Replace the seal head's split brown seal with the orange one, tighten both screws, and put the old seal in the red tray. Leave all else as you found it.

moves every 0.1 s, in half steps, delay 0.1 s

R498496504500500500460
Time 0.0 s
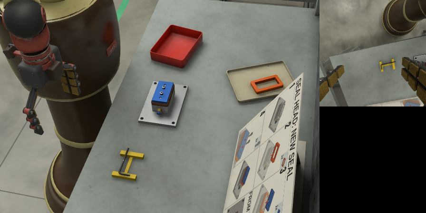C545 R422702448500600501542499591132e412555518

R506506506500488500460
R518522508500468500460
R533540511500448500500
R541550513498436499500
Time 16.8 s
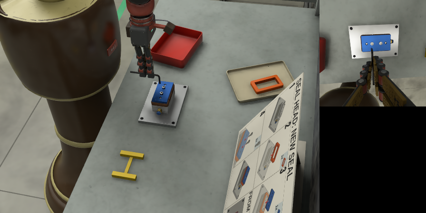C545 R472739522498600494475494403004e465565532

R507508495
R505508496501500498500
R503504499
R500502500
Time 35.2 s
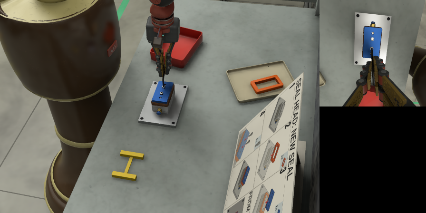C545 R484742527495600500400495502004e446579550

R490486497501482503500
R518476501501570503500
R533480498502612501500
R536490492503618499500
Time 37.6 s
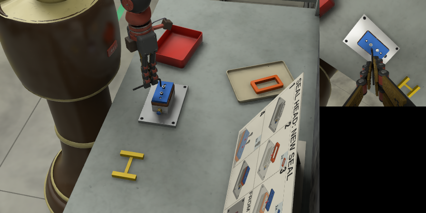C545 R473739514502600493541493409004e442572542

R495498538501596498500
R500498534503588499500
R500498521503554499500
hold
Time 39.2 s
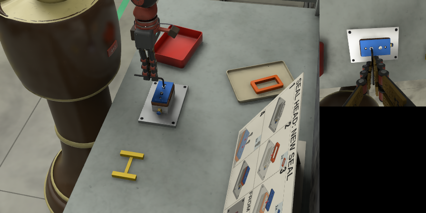C545 R475741521498600493474493404004e439577550

R496502498
R496500498
R496500498500498500500
hold
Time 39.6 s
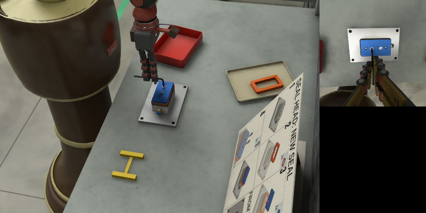C545 R475742521498600494478493403004e438578550

hold
R498498492499476502500
R495496479499436502500e497500489
R497494473500410500500e497500485
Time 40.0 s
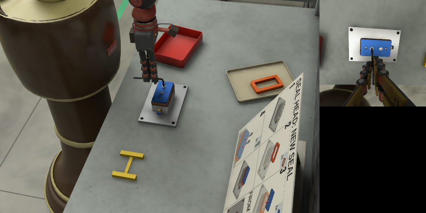C545 R474742520499600493485493401004e439578550

R502494471500406500500
R505496473497408501500
R511498476497410501500
R514496478497410501500
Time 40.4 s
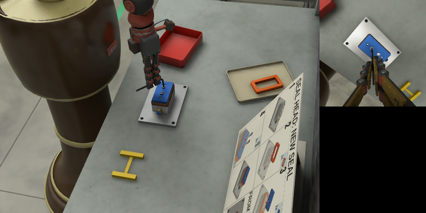C545 R476741514504600495558493419004e439577545

R520496481497408501500
R522498485498406499500
R525498491498404499500
R527496497497400501500
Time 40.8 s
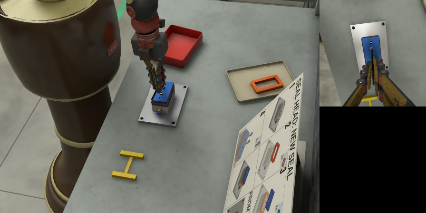C545 R480741510506600499597494475004e441577540

R530496503497394501500
R531498510498388499500
R529498518501384498500
R525498525501384498500
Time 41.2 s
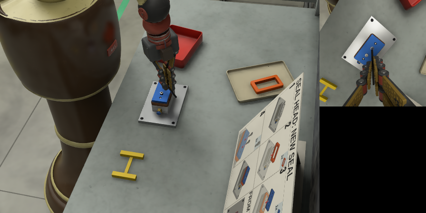C545 R488741510505600503584494554004e444580540

R519498531501384498500
R512498536500382500500
R506498540500382500500
R497498539502384501500
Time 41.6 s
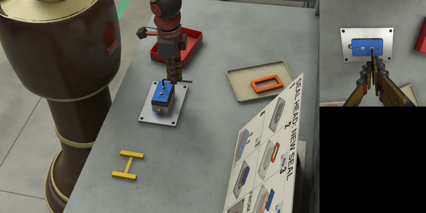C545 R492741516501600505522494597004e447582543

R489498537502384501500
R479498534502384501500
R474498531502384501500
R469498524501384503500
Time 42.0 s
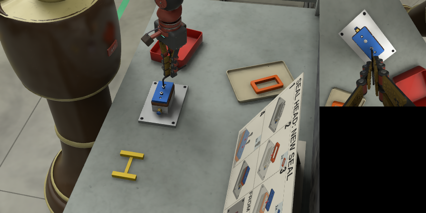C545 R490741524496600504430494571004e448581547

R466496516501384503500
R462496507502384501500
R460496498501384503500
R477490496501436503500
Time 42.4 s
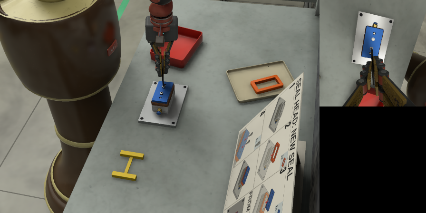C545 R482741527494600498401494490004e445579551

R507478499501532503500
R528478499502598501500
R537486495501616498500
R534496489501618498500
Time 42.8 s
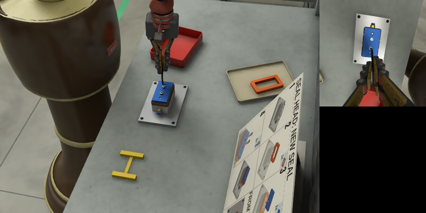C545 R485738527493600501402493519004e445577551

R529496480501618498500
R523496474501618498500
R517496468501618498500
R510496465499618497500
